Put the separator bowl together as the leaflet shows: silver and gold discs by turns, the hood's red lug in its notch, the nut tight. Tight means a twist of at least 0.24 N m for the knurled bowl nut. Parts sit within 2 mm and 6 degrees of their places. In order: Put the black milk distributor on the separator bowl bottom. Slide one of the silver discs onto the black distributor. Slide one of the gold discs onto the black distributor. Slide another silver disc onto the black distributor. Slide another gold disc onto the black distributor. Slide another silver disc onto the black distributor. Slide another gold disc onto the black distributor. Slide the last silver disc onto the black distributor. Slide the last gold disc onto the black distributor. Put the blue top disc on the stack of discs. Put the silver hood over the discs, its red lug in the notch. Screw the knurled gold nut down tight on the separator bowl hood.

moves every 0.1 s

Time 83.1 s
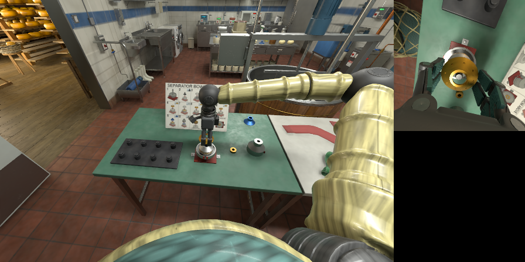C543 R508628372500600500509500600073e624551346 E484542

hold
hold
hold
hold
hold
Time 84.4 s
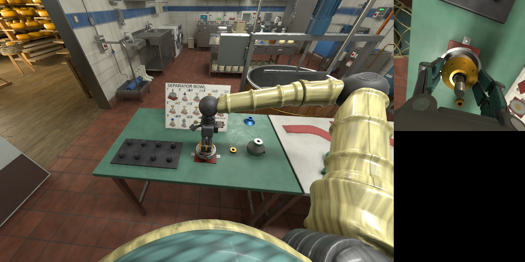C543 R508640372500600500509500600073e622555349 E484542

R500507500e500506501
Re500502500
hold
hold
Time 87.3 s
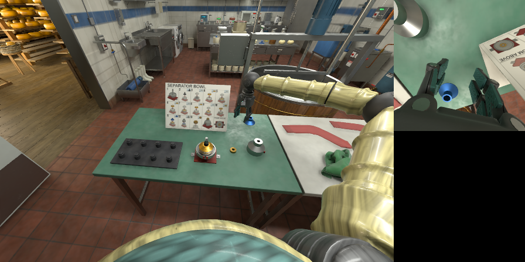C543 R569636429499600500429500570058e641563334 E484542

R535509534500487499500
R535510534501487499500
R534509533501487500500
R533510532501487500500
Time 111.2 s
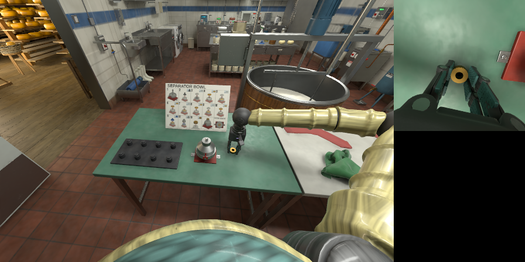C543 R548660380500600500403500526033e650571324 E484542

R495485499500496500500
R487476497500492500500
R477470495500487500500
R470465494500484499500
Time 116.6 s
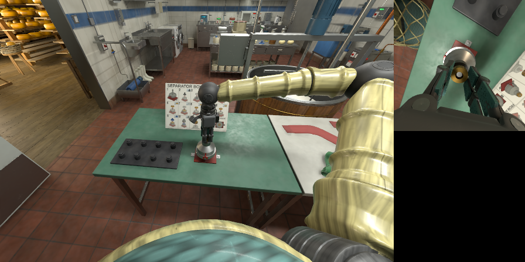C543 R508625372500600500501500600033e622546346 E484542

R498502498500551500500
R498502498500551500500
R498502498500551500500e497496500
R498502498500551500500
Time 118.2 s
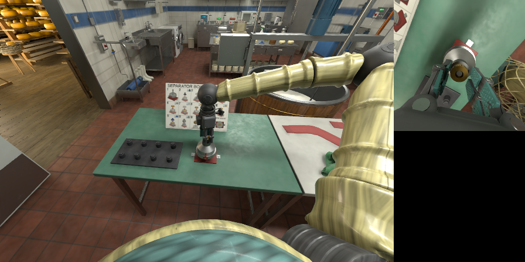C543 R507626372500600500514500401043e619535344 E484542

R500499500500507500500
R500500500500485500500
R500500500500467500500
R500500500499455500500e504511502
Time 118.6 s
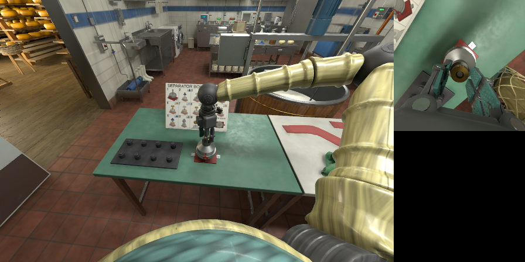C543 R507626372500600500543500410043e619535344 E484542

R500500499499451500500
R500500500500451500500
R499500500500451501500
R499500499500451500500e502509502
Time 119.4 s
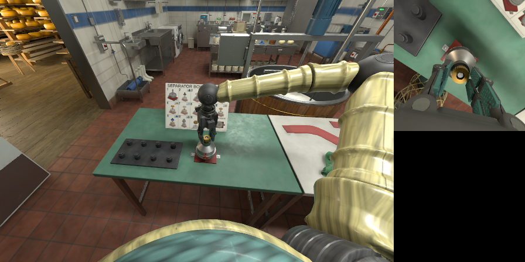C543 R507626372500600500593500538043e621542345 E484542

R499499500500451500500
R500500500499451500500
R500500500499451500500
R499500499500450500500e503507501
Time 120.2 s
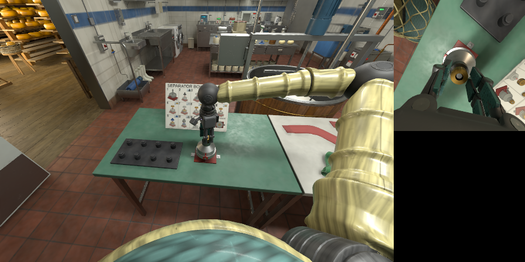C543 R507626372500600500467500595043e622547346 E484542

R499500500500451500500
R500500500499451500500
R500499500499450500500
R499499500500450500500e502507501
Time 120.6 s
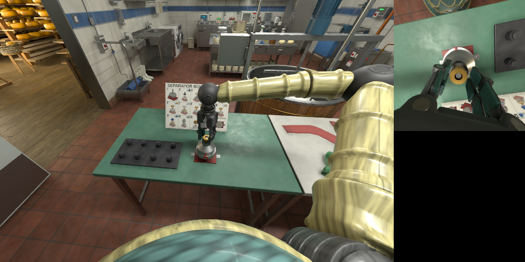C543 R507626372500600500411500546043e623549347 E484542

R499500500500451500500
R500501500500451500500
R500500500500451500500
R500499499500451500500e503505500
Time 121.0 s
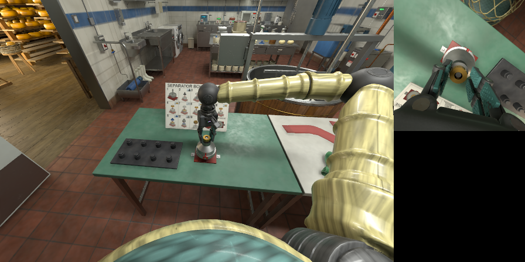C543 R507626372500600500402500482043e623551347 E484542

R499499499500451500500
R499500500500451500500
R499500500500455500483e501506501
R500500499500463500500
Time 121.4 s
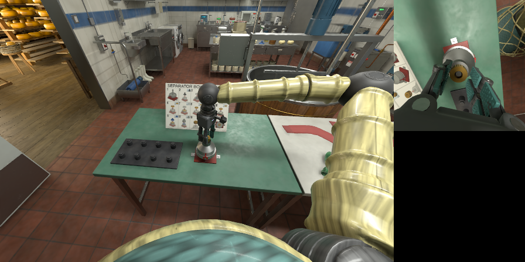C543 R507626372500600500444500417037e624554347 E484542

R500500499500476500500
R498500498499489500500
hold
hold
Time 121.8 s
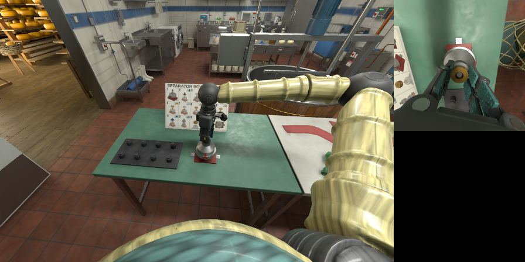C543 R508626372500600500458500409033e624554347 E484542

R498500498500500500490
hold
hold
R498500498500514500500
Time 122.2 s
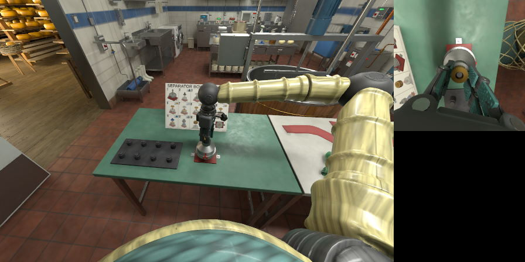C543 R508626372500600500456500410033e624554347 E484542

R498500498500529500500
R498500498500541500500
R498500498500548500500e499498500
R498500498500551500500
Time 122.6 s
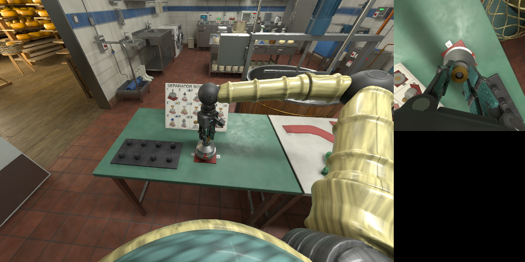C543 R508626372500600500412500453033e624553347 E484542

R498500498500552500500
R498500498500553500500
R497500498500553500500e500497500
R497500498500552500500
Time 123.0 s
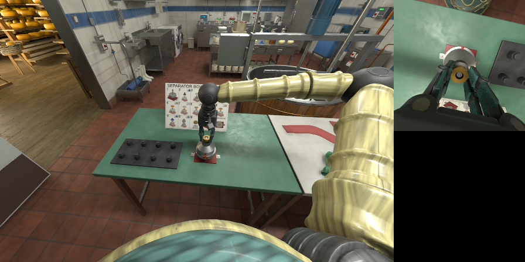C543 R508626372500600500405500530033e623551347 E484542

R497500498500552500500
R497500498500552500500
R497500498500552500500e499497500
R497500498500552500500
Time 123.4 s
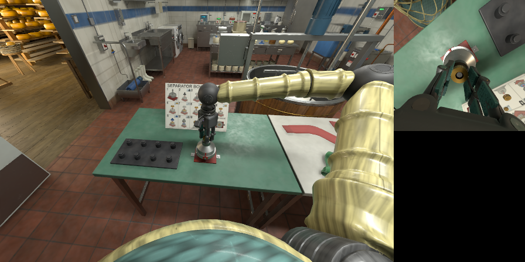C543 R508626372501600500453500588033e623548346 E484542

R497500498500553501500
R497500498500553501500
R497500499500552500500e499496500
R497500499500552500500
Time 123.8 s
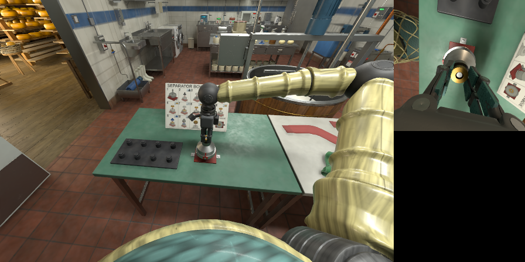C543 R508626372501600500530500596033e622546346 E484542

R497500499500552500500
R497500499501552500500
R497500499501553500500e498495500
R497500499501553500500
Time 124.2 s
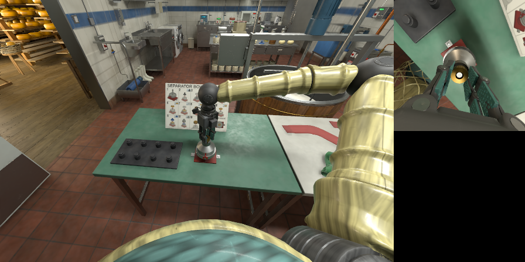C543 R508626372500600500588500547033e621544346 E484542

R497500499500552500500
R497500499500552500500
R497500499501552500500e498494499
R497500499501553500500
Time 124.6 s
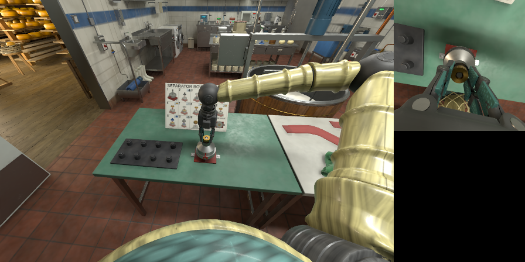C543 R508626372500600500596500471033e621540345 E484542

R497500499500552500500
R498500499500552500500e497492499
R498500499500552500500
R498500499500552500510e495494500
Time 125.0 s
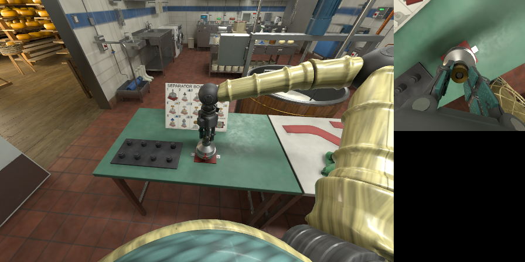C543 R508626372500600500547500412033e620537344 E484542

R498500499500546500500
R498500499500535500500
R499499500500514500500
R500499500500491500500
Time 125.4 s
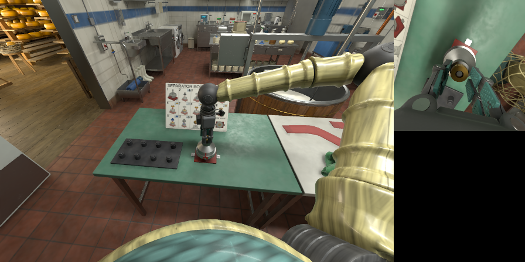C543 R507626372500600500513500401043e619535344 E484542

R500500500500472500500
R500500500500458500500e503509502
R500500500500452500500
R500500499500451500500
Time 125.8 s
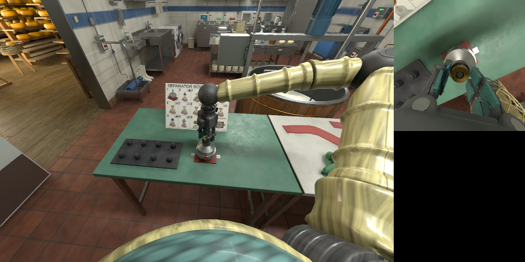C543 R507626372500600500569500428043e620538345 E484542

R499500499500451500500e501508502
R499500500500451500500
R500500500500451500500
R500500500500450500500e503508501
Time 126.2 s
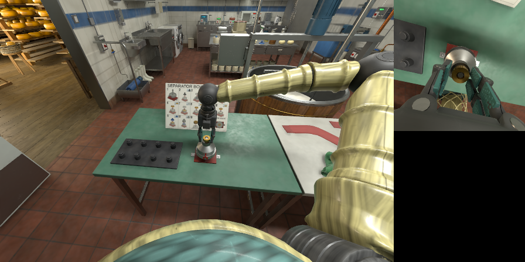C543 R507626372500600500600500495043e621540345 E484542

R499500499500450500500
R499500500500451500500
R500500500500451500500e502507501
R500500499499451500500
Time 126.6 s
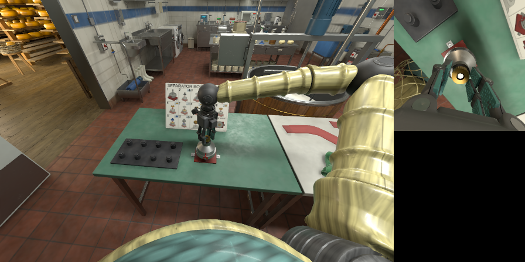C543 R507626372500600500576500565043e622544346 E484542

R500500499499451500500
R499499500500451500500e502507501
R499499500500451500500
R500500500500451500500
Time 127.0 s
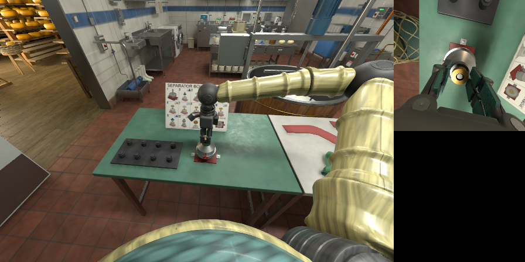C543 R507626372500600500520500598043e622546346 E484542

R500500500500450500500
R499500499500450500500e503507501
R499500500500451500500
R500500500500451500500
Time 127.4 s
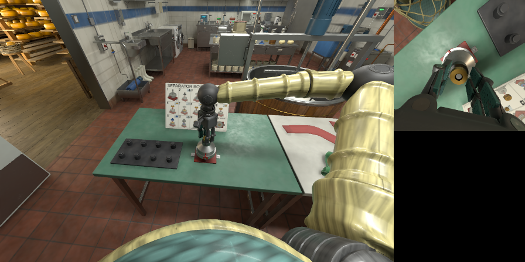C543 R507626372500600500439500579043e623549347 E484542

R500500500499451500500
R499499499499451500500e502507501
R499499500500451500500
R500500500500451500500
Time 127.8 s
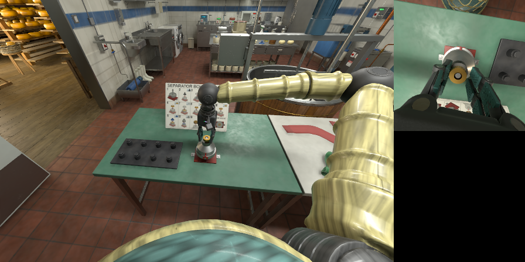C543 R507626372500600500401500516043e623551347 E484542

R500500500500451500500
R500500499500451500500e503506500
R500500499500451500500
R499500500500450500500
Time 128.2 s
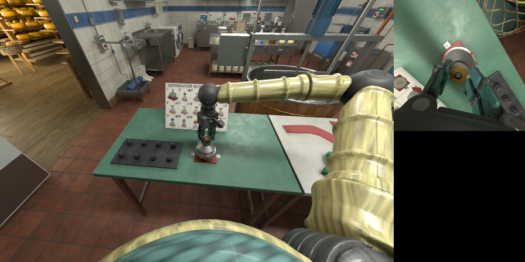C543 R507626372500600500418500443043e624553347 E484542

R499500500500452500483
R499500500500461500500e501506501
R500500500500472500500
R498500498500485500500
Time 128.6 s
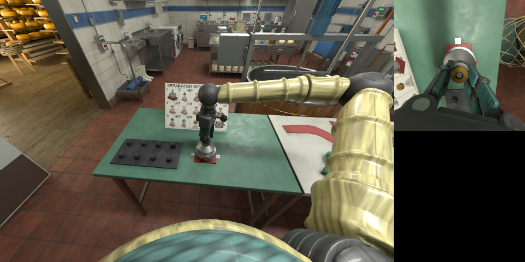C543 R507626372500600500455500411033e624555347 E484542

hold
hold
R498500499499501500490
hold
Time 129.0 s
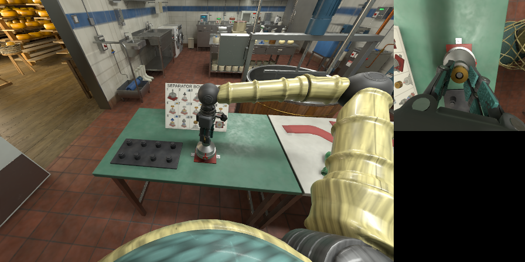C543 R508626372501600500459500409033e624555347 E484542

R498500498500500501500
hold
hold
R498500499500514500500
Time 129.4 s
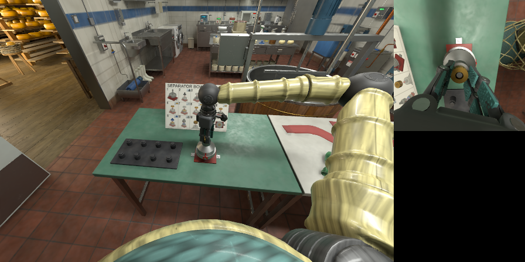C543 R508626372500600500456500410033e624555347 E484542

R498500499500529500500
R498500499500541500500
R498500498500548500500e499498500
R498500498500551500500
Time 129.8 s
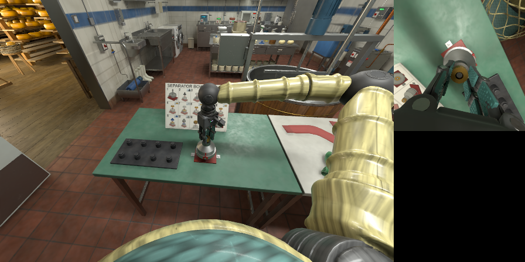C543 R508626372500600500412500453033e624553347 E484542

R498500498500552500500
R497500498500553500500
R497500498500553500500e500496500
R497500498500552500500
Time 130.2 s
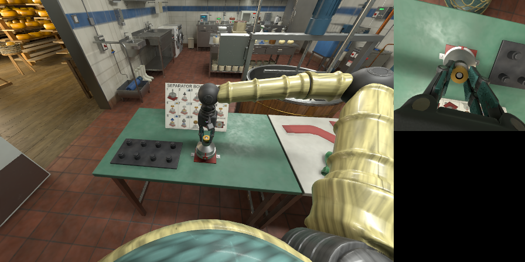C543 R508626372500600500405500530033e623551347 E484542

R497500498500552500500
R497500498500552500500e499497500
R497500498500552500500
R497500498500552501500
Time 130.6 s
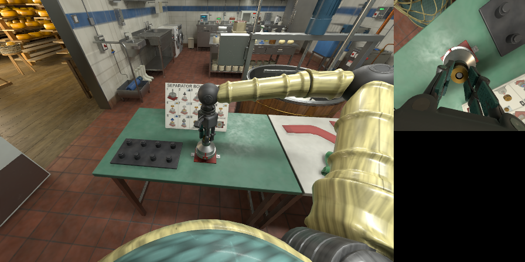C543 R508626372501600500453500588033e622549346 E484542

R497500498500552501500
R497500498500553500500e499496500
R497500499500553500500
R497500499500552500500
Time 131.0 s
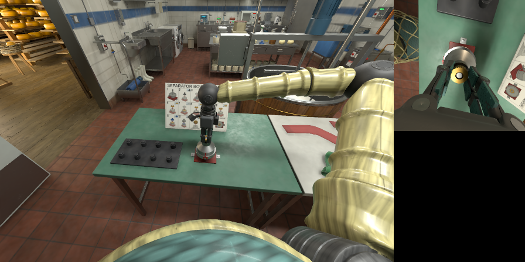C543 R508626372501600500529500596033e622546346 E484542

R497500499501552500500
R497500499501552500500e499496500
R497500499501552500500
R497500499501553500500
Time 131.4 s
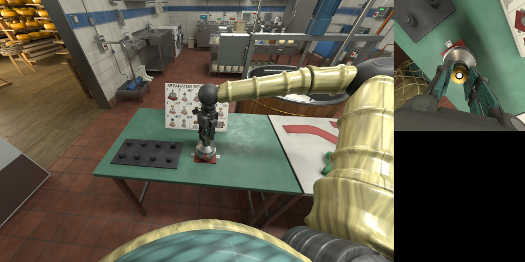C543 R508627372500600499588500547033e621544346 E484542

R497500499501553500500
R497500499501552500500e498494499
R497500499500552500500
R497500499500552500500
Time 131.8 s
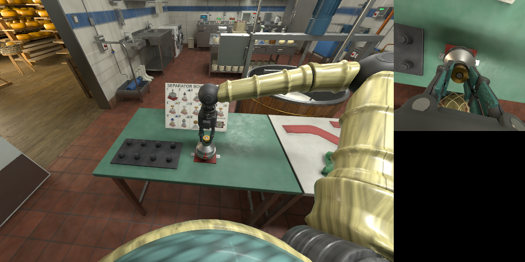C543 R508626372500600500596500471033e621541345 E484542

R497500499500552500500e496493500
R497500499500553500500
R498500499500552500500
R498500499500552500510e496493499
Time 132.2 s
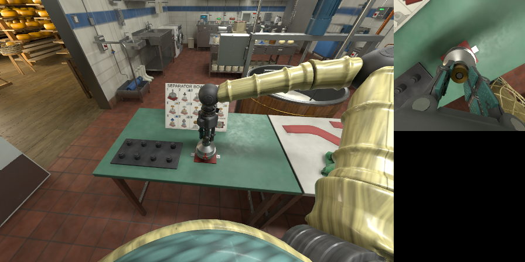C543 R508627372500600500547500412033e620537344 E484542

R498500499500545499500
R498500499500535500500
R498499500500515500500
R500499499500492500500
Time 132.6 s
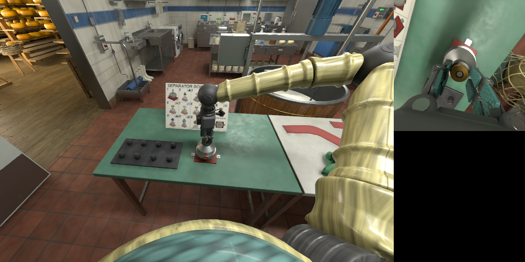C543 R507626372500600500513500401043e619535344 E484542

R500500500500472500500e504507501
R500500500500458500500
R500500500500452500500
R499500499500451500500e503509502
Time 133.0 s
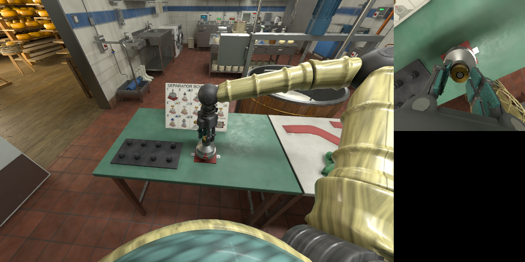C543 R507627372500600500569500428043e620537345 E484542

R499500499500451500500
R500500500500451500500
R500499500500450500500e502508501
R499499500500450500500
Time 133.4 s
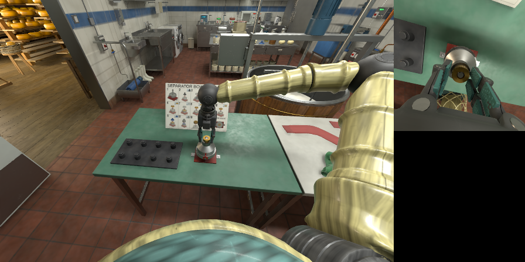C543 R507626372500600500600500495043e621541345 E484542

R500500500500451500500
R500500500500451500500
R499500499499451500500e502509502
R499500499499451500500
